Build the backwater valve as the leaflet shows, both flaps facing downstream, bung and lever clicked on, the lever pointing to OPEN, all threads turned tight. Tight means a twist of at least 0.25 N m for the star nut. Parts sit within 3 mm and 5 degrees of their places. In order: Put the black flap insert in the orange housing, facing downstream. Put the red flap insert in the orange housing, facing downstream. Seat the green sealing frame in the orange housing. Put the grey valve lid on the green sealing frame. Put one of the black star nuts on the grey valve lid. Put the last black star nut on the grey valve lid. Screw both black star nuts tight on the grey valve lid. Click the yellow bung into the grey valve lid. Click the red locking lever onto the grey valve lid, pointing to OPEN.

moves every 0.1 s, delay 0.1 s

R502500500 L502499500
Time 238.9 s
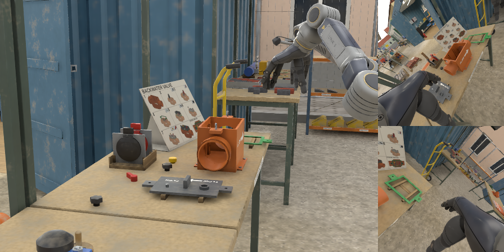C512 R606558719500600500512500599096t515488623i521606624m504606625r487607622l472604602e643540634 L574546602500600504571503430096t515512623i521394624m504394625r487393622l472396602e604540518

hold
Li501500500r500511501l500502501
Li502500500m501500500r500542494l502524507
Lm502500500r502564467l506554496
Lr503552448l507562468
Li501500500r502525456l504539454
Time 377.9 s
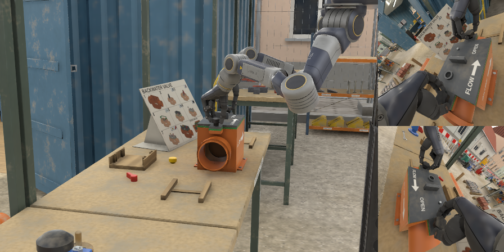C512 R541584729500600499414499448029t515526624i524567625m506571625r490540560l479540554e629563765 L525584668500600499555499417029t516477624i524433625m506432625r491460558l479460552e580547582

R501499503501551499500r500501498l500501498 L499499500500548500500r499499499l500499499
R502499504501551499500r500501498e491507481 L498499500501549500500
R503500504501552499500e480501488 L498499500501551500500
R503500504501554499500t499510498l500501499e468496490 L499499501500552500500t496486497m500507498r500499499
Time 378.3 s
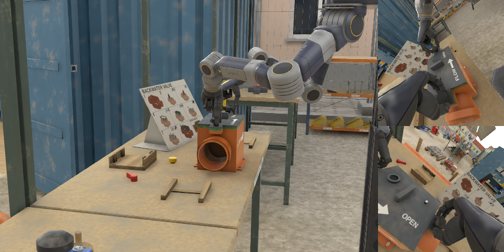C512 R541584729499600499403500523029t516526624i525568625m506572626r490541557l479541552e631569753 L525584668500600500484500401029t517476624i524432625m506431625r490459557l478459551e570539584

R504499504501555498500t499504499i499495499m500495499e458491490 L499499502500552500500t498494499i499504499m500504499
R504499503501555498500t499500500i500499500m500501500r500500501l500500501e454487486 L499498502500552500500t500501500i500501500m500501500r500501500
R505499503501541499500t499498500i500501500m500502500l500499501e465489487 L499498502500539500500t500502500i500499500m500499500r500501501
R505499502501518499500t498498500i500503500m500504500 L500498502499518500500t499504500i500498500m500497500
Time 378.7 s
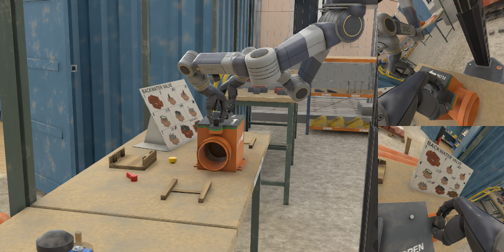C512 R540584730499600499448500586031t518524624i525569626m507572626r490541557l478541552e616566748 L524584668500600501420500440031t518477624i524430625m506431625r490459556l478458551e556530600

Rt499497500i499504500m500504500 Lt499504500i500498500m500496500
R503500499t498495500i499508500m500505500r500500502l500500502 L503499500t499506500i499494500m500493500r500500502l500501502
R502501499501486499500t498494500m500503500r500499504l501498503 L502500500500486500500t499504500r500500504l500501503
R501501500500463499500t499496500i500504500l501499505 L501500500500464500500t499503500i500496500r500501503l501503504
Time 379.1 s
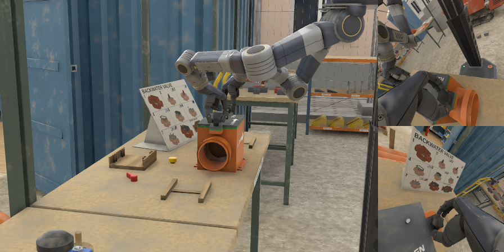C512 R541584730499600500453500588042t516519624i524575626m507577626r490541559l478540553e612565747 L525584668500600500417500445042t517482624i524425625m506425625r490459558l478459552e554528604

R501500500500449499500t499498500r500498503e539510514 L501499499500451500500t499501500r500501506l501501505e527519461
R502499499500446500500r500500502l500500503 L502498500500448500500l500500503
R502499499500447501500r500500502e531504512 L502499500500448500500t499500500r500500504l500500503
R501499500500447501500l500500502 L502500501500449500500
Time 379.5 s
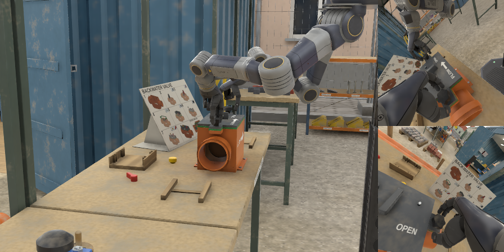C512 R541584730501600500406501533046t515516624i524578626m507578626r491539563l479539558e627569751 L525584668500600499475499403046t516484624i524423625m506423625r490460564l478460557e564536589

R500499501500449501500r500500502 L501500501500451500500r500500502l500500502e525511480
R500500501499451500500i499500500 L500499501500453500500
R501500501499452500500 L501499501500454500500
R501499501499453500500r499501501 L501500501500454500500
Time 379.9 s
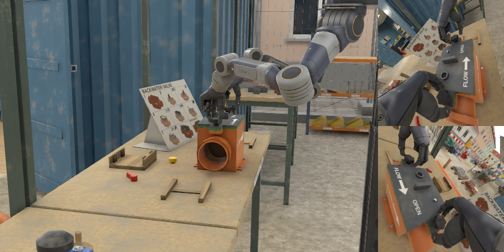C512 R541584730500600501409500458046t515516624i524578626m507578626r491539565l479539559e632566761 L525584668500600499547499412046t515484624i524423625m506423625r490460566l478461559e576542580

R501499501499453500500 L501499500500454501500
R501500500500450500500 L501499500500452501500
R501500500500447500500 L500500499500448500500
R501499500499446500500e454466509 L500500499499447500500e487516543
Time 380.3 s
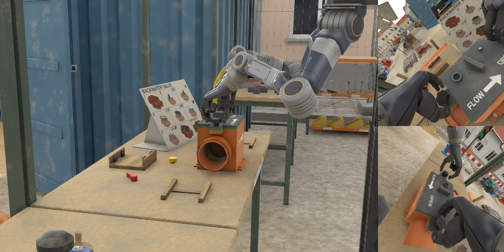C512 R541584730500600501473501404046t515516624i523578626m507578626r490540566l479539560e617553773 L525584668500600501597500475046t515484624i524423625m506423625r490460566l478460559e580555591

R501498499499446500500t500503500i500496500m500496500 L500501499499447500500t500497500i500504500m500503500
R501499499500446500500t500505500i500494500m500494500 L500501499499447500500t500495500i500505500m500505500e480503549
R501499499500448500500 L502500499499449499500i500505500
R501498499500467501500t500504500i500494500m500494500 L503499499499467499500t500496500i500505500m501505500
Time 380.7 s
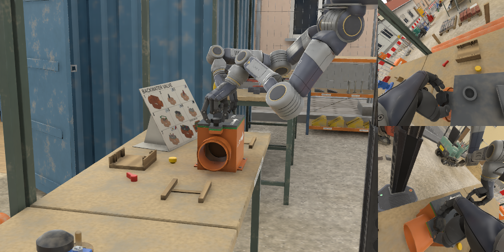C512 R541584730500600500543500410039t515519624i523573626m507573626r490540566l479539560e601542772 L524584669499600501590500543039t515481624i524427625m506426625r490460566l478460559e575557606

R501499499500488501500t500504500i500494500m500494500 L503500499499488500500t500497500i500505500m501505500
Ri500494500m500494500 L502500499499498500500t500497500i500505500m500505500
Rt500499500i500494500m500499500 Lt500496500i500506500m499500500
R501500500500501500500i500494500m500500499 Lt500501500i500501500m500501500
